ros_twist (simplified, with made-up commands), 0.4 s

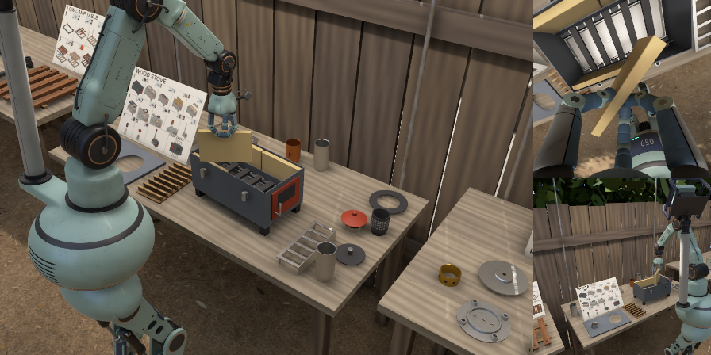R 434 -58 991, 0 -1 -100, -83 -56 0, 9, tips 0 -19 146, 6 8 141, -6 8 141. Base. Camera -692 -1090 1902, 65 49 -58, 61 -79 0

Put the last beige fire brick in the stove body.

twist: {linear: {x: 0.016, y: -0.155, z: -0.022}, angular: {x: 0.00, y: 0.01, z: -1.13}}
gripper: {position: 0.000}
thumb: {thumb_x: 0.000, thumb_y: 0.000, thumb_z: 0.000}
index: {index_x: 0.000, index_y: 0.000, index_z: 0.000}
middle: {middle_x: 0.000, middle_y: 0.000, middle_z: 0.000}
cmd_vel: {linear: {x: 0.000, y: 0.000}, angular: {z: 0.000}}
